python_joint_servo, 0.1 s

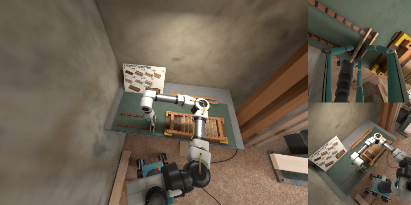R joints 90 33 -84 105 -93 100 2, 463 -66 87, -3 -9 -100, -35 -93 9, 46, tips 0 -29 200, 26 15 199, -25 15 200. Torso joints 289. Base. Camera 119 -18 998, 49 -11 -86, -21 -98 0
arm.servo_j([1.572, 0.581, -1.458, 1.826, -1.626, 1.743, 0.027])
arm.gripper.move(0.046)
arm.move_thumb(0.000, -0.029, 0.200)
arm.move_index(0.026, 0.015, 0.199)
arm.move_middle(-0.025, 0.015, 0.200)
torso.move(0.289)
base.move(0.000, 0.000, 0.000)

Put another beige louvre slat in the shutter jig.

arm.servo_j([1.566, 0.585, -1.474, 1.830, -1.637, 1.720, 0.027])
arm.move_thumb(0.000, -0.028, 0.199)
base.move(0.000, 0.000, 0.001)
